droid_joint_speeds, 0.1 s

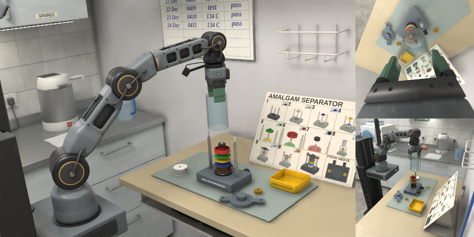R joints 19 35 46 0 99 15, 568 -176 335, 0 0 -100, 56 83 0, 74. Torso joints 536. Base. Camera -456 -1121 690, 63 72 -29, 73 -68 -9

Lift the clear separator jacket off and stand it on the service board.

[-0.37, 0.17, -0.27, 0.00, 0.10, 0.37, 0.32, 0.000, 0.000, 0.000, 0.00]
